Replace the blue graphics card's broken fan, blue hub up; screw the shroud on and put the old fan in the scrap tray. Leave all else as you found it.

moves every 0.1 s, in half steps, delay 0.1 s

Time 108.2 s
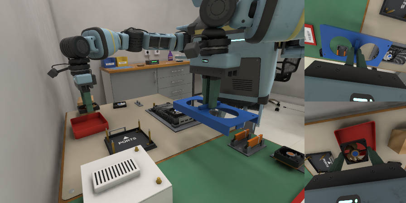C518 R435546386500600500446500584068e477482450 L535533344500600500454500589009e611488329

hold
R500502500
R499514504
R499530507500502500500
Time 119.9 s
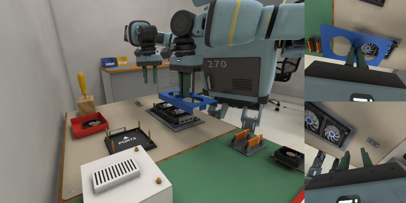C518 R491534436500600500411500545033e472473513 L523534380500600500454500589009e588488343

R442494569500578500500 L469508590
R455496556502564501500 L473514578
R469498539502544501500 L483524553
R479498524502528501500 L492534527
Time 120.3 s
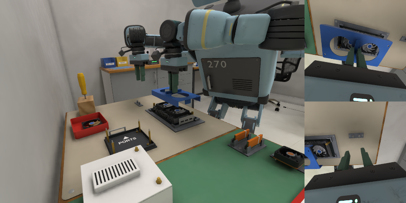C518 R480533450500600500446500584033e476479527 L517537399500600500454500589009e578489353

R490500510 L497542510501500498500
R498500503500504500500 L499542504
R500500500 L500538500
L500534500
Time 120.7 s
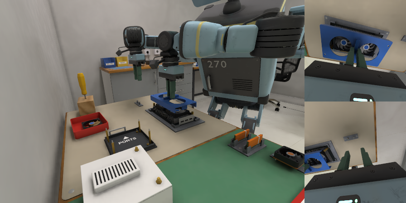C518 R478533453500600500454500589033e477480529 L516545401501600500454500589009e578494355

L500520500
hold
hold
L500506500500498500500
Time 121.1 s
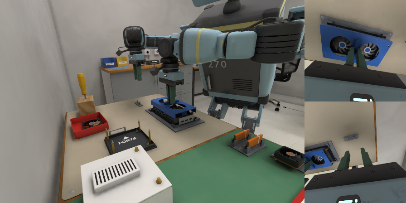C518 R478532453500600500454500589033e477480529 L516549401500600500454500589009e578496355

L500512500
L500514500
L500512500
L500510500
